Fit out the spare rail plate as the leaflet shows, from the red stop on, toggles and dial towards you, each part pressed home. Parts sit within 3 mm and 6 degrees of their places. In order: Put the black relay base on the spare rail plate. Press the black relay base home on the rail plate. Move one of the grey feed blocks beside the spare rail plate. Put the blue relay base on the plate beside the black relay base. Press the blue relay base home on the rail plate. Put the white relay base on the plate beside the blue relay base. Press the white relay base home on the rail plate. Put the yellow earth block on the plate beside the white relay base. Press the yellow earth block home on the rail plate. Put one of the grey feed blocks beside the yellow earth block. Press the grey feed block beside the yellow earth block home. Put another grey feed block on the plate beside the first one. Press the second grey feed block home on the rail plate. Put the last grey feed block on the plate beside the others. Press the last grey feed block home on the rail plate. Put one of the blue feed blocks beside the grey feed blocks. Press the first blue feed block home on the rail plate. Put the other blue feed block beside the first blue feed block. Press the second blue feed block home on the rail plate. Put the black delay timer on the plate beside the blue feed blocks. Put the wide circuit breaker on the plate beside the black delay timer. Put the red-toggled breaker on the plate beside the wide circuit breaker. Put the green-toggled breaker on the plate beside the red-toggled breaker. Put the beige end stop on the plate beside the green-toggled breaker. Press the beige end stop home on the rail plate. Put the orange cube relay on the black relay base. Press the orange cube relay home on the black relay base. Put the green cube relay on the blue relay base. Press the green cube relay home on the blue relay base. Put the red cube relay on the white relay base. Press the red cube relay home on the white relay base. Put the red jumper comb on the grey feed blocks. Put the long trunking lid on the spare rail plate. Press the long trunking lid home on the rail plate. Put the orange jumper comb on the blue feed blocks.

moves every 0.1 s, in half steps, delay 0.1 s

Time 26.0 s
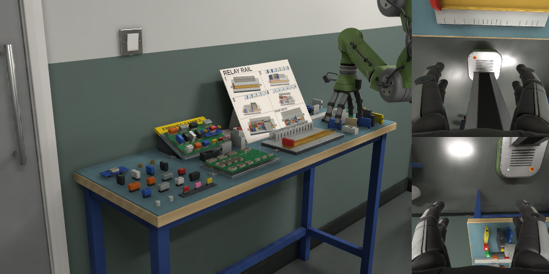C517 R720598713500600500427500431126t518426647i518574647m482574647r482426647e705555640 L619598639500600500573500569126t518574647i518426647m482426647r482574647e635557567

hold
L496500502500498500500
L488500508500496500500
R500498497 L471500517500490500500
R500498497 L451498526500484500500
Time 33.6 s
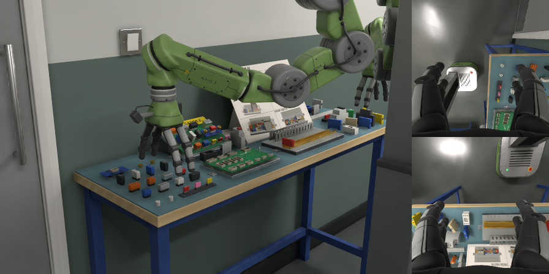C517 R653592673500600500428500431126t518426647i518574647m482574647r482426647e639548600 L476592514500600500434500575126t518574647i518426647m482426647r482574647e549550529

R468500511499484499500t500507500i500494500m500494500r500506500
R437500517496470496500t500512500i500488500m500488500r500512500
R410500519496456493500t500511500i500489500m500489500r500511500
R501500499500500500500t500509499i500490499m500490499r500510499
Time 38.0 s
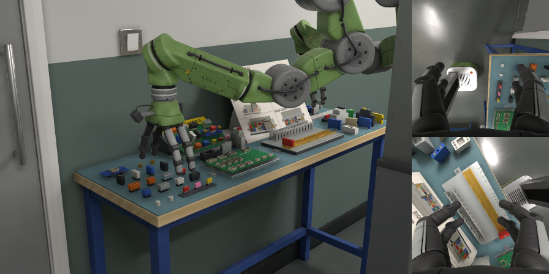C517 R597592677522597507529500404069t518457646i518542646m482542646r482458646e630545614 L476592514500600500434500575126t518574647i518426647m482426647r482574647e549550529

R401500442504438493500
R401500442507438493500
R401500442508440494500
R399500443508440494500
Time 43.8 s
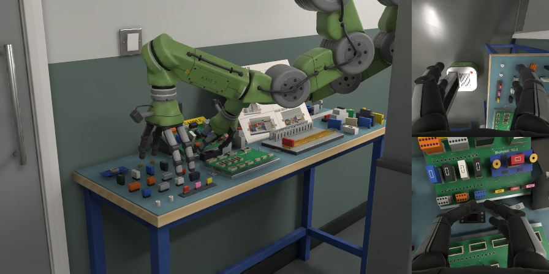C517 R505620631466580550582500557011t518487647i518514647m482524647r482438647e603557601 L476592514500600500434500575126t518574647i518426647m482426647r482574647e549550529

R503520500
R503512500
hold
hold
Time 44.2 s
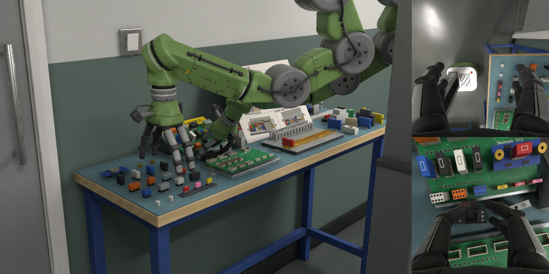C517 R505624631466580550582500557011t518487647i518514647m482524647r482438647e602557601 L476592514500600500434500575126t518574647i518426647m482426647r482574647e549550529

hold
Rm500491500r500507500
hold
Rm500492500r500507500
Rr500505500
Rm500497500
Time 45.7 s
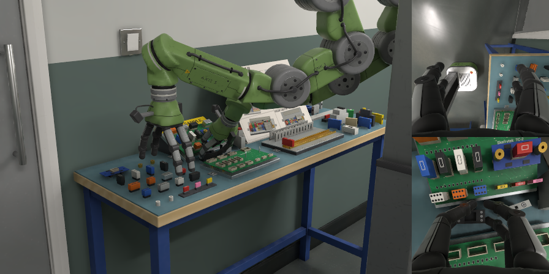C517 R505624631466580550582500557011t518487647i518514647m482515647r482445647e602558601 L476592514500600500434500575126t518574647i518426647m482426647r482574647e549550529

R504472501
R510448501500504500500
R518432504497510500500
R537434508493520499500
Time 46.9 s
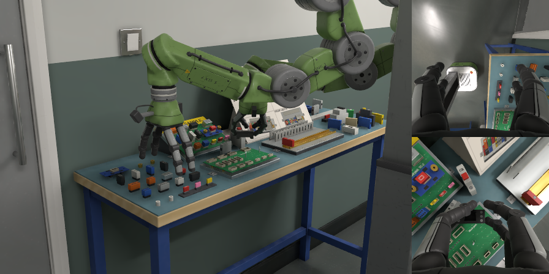C517 R542609640502588547600501493010t518487647i518513647m482515646r482445647e617554604 L476592514500600500434500575126t518574647i518426647m482426647r482574647e549550529

R618500529508568491500
R617502528512564490500
R611502525515562490500
R593506522514552491500e520490502
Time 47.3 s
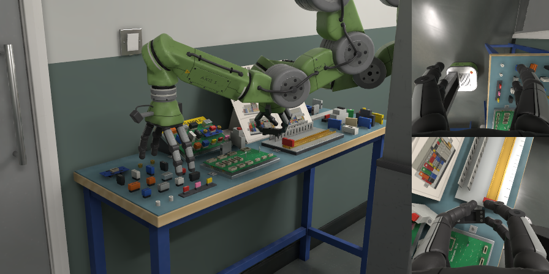C517 R566609645528586544586498449010t518487647i518513647m482515646r482445647e624553605 L476592514500600500434500575126t518574647i518426647m482426647r482574647e549550529

R571514518513538493500e511496503
R544528512508522494500e504506501
R524540504504512496500
R508534500
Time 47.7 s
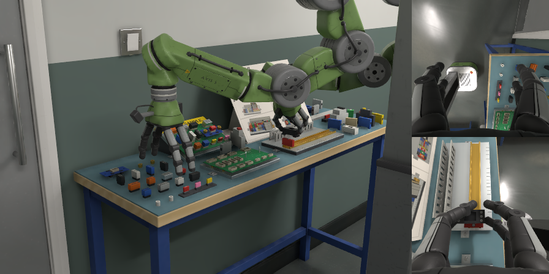C517 R581612649543581540569500427010t518487647i518513647m482515646r482445647e628553605 L476592514500600500434500575126t518574647i518426647m482426647r482574647e549550529

R503522500
R503512500
hold
hold
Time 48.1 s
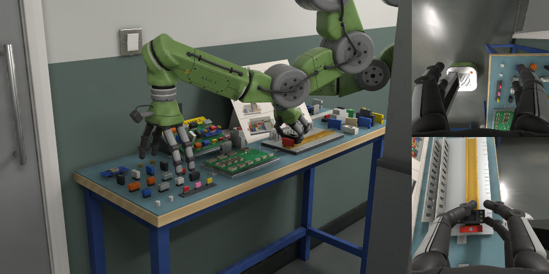C517 R581617649545580540567499426010t518487647i518513647m482515646r482445647e627555605 L476592514500600500434500575126t518574647i518426647m482426647r482574647e549550529

hold
R500500497501498501500
R498502496501496501500
R498504496
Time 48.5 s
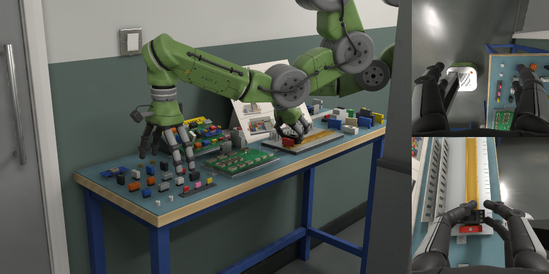C517 R581617649545580541567500426010t518487647i518513647m482515646r482445647e627556605 L476592514500600500434500575126t518574647i518426647m482426647r482574647e549550529

R500504497501498501500
R501504499
R503506500
R503506500
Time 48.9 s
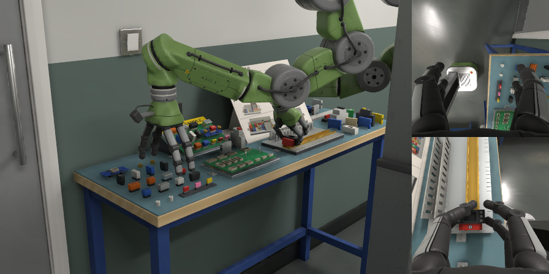C517 R581618648543580542569501427010t518487647i518513647m482515646r482445647e628556605 L476592514500600500434500575126t518574647i518426647m482426647r482574647e549550529

R503506500
R503504500
R503504500
hold
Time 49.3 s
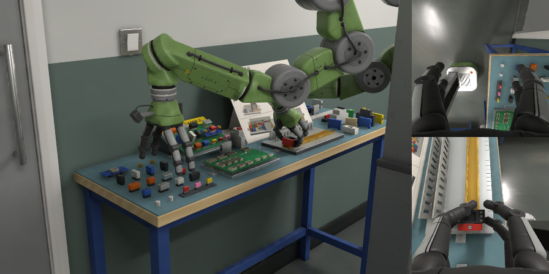C517 R581619649543580542569501427010t518487647i518513647m482515646r482445647e627557605 L476592514500600500434500575126t518574647i518426647m482426647r482574647e549550529

hold
hold
hold
hold
R503502500
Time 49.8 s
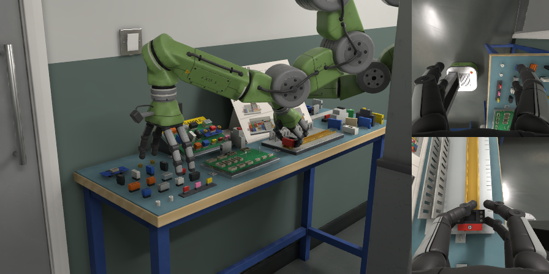C517 R581620648543580542569501427010t518487647i518513647m482514646r482445647e628557605 L476592514500600500434500575126t518574647i518426647m482426647r482574647e549550529

hold
hold
Rm500508500r500494500
Rm500507499r500492500
Rm500506498r500491499
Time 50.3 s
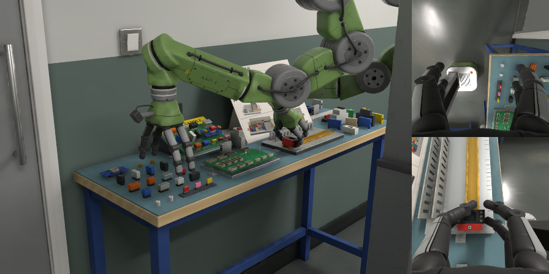C517 R581620648543580542569501427010t518487647i518513647m482515646r482444647e628557605 L476592514500600500434500575126t518574647i518426647m482426647r482574647e549550529

Rm500508500
Rm500505501r500499500
hold
hold
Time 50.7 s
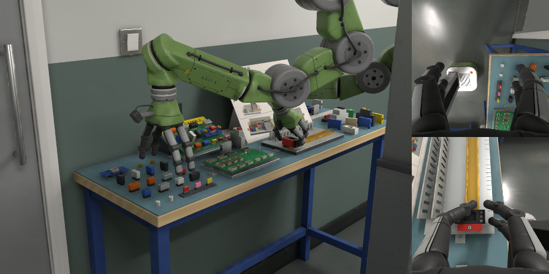C517 R581620649543580542569501427011t518487647i518513647m482524646r482436646e627557605 L476592514500600500434500575126t518574647i518426647m482426647r482574647e549550529

Rr500501500
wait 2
R503486500
R503474500
R503470500
R503476500
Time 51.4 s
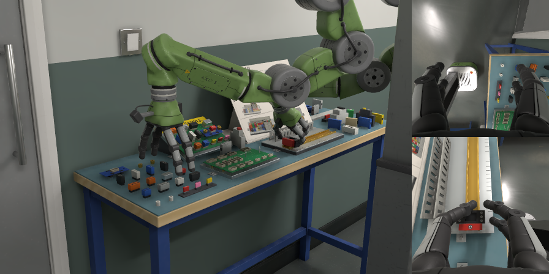C517 R581618649543580542569501427011t518487647i518513647m482525646r482438647e628556605 L476592514500600500434500575126t518574647i518426647m482426647r482574647e549550529

R503486500
hold
hold
hold
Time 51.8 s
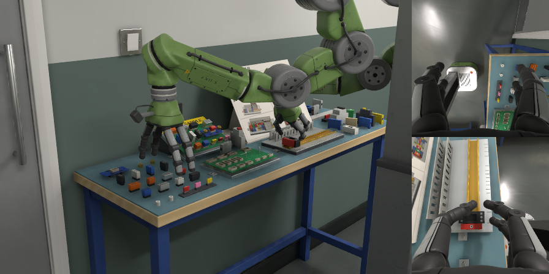C517 R581614649543580542569501427011t518487647i518513647m482525646r482438647e628555605 L476592514500600500434500575126t518574647i518426647m482426647r482574647e549550529

Rt500491499i500509500m500497500r500505500
Rr500511500
R503500500499500501500i500507500r500512500
R503500503496500504500t500498500r500512500
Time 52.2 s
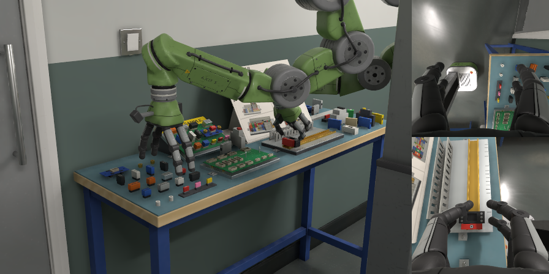C517 R581615649543580542569501427025t518479646i518520647m482523646r482445647e628555605 L476592514500600500434500575126t518574647i518426647m482426647r482574647e549550529

R503500506490500510500r500512500
R502498510483500517500r500512500
R503500514479500522500r500512500
R505500515477500525500r500512500
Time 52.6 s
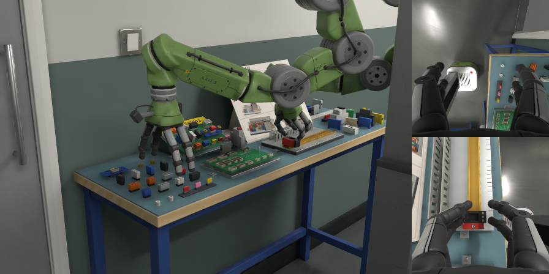C517 R580615650536586535569500427028t518478646i518522647m482522646r482459647e630555605 L476592514500600500434500575126t518574647i518426647m482426647r482574647e549550529

R505502515475500526500r500512500
R502502516474500528500r500512500
R502500516475500526500t500502499i500497499m500497499r500502499
R502500516477500525500t500508497i500488496m500488496r500509497
